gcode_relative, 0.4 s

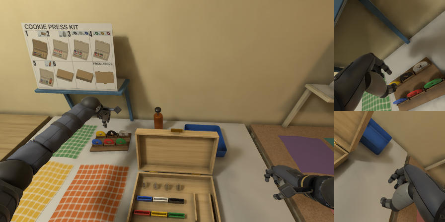R 382 -371 152, -1 0 -100, 100 0 -1, 27, tips 15 18 124, 15 76 125, 6 44 75, -10 40 66, -22 39 59. L 703 345 152, -2 16 -99, -100 -6 1, 14, tips 15 -26 125, 15 -67 125, 6 -44 74, -10 -40 66, -22 -39 60. Base. Head 1 38. Camera 136 2 689, 79 2 -62, 3 -100 0

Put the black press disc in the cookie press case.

T1 G91 G1 X0.0 Y0.0 Z0.0 A0.0 B0.0 C0.0 S26.6
T2 G91 G1 X22.0 Y6.3 Z-44.7 A0.7 B0.1 C0.3 S14.5
